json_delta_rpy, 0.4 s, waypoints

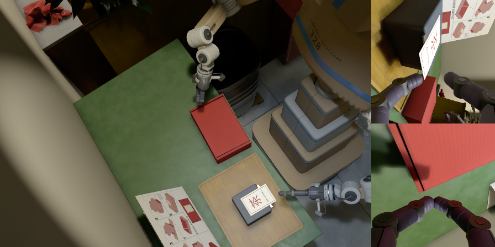R 507 -216 1006, 42 22 -88, 32 87 37, 0, tips 0 -7 146, 0 7 146. L 433 272 971, 80 -54 -26, 31 -1 95, 26, tips 0 22 146, 0 -21 147. Base. Camera 697 426 2549, -6 -35 -93, -85 51 -14

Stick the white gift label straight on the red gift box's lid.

{"right": {"position": {"x": -0.1, "y": 0.1, "z": 0.1}, "thumb": {"thumb_x": 0.0, "thumb_y": 3.9, "thumb_z": -1.1}, "index": {"index_x": 0.0, "index_y": -4.7, "index_z": -1.0}}, "left": {"position": {"x": 21.5, "y": -15.1, "z": -19.9}, "grip": 0.21, "thumb": {"thumb_x": 0.0, "thumb_y": -0.6, "thumb_z": -0.7}, "index": {"index_x": 0.0, "index_y": 0.0, "index_z": 0.2}}, "base": {"forward": -0.2, "left": 0.0, "turn_left": 0.0}}
